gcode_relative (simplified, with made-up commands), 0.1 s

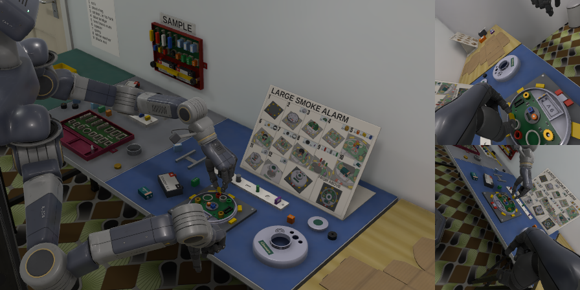R 422 -408 112, 0 0 -100, 51 86 0, 18, tips 15 23 124, 15 70 126, 6 43 75, -10 40 66, -22 39 60. L 552 -85 76, 1 -4 -100, -54 84 -4, 4, tips 15 -33 124, 16 -60 125, 7 -44 65, -10 -42 58, -22 -41 52. Base. Camera 209 -1402 1070, 21 82 -53, 97 -25 -1

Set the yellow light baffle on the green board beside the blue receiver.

T2 G91 G1 X-3.9 Y-2.7 Z-5.6 A-0.1 B0.2 C0.0 S0.0
